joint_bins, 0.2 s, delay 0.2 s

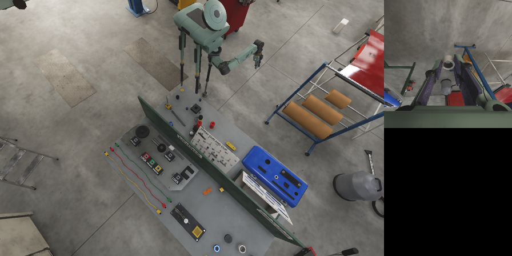R joints 38 116 -59 106 -70 98 -112, 642 189 271, 29 14 -95, -19 98 8, 27. Torso joints 594. Base. Camera 1088 -1187 1581, -26 29 -92, 67 74 5

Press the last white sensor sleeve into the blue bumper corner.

128 128 128 128 128 128 128 36 128 149 140 123
